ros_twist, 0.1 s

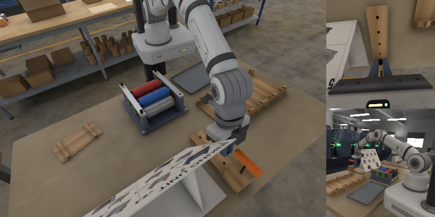R 818 -51 89, 18 4 -98, -21 98 0, 12. Base. Camera 993 -272 552, -66 17 -73, 35 93 -9

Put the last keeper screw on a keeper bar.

twist: {linear: {x: -0.159, y: -0.018, z: 0.153}, angular: {x: 0.00, y: 0.00, z: 0.21}}
gripper: {position: 0.000}
cmd_vel: {linear: {x: 0.000, y: 0.000}, angular: {z: 0.00}}
